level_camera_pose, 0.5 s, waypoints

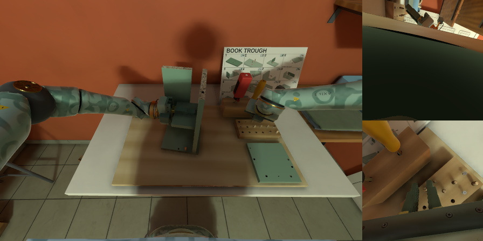R 336 461 416, 26 84 47, 86 2 -51, 17. L 40 375 345, 99 0 -16, -1 -100 -1, 15. Base. Head 0 50. Camera 555, 0 77 64, 100 0 0
R584615354526584547586502449017 L510594336599500484499400499015 B500500500 E500500

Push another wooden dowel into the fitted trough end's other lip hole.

R584621353526585546586501449017 L510594336599499484498400497000 B499501500
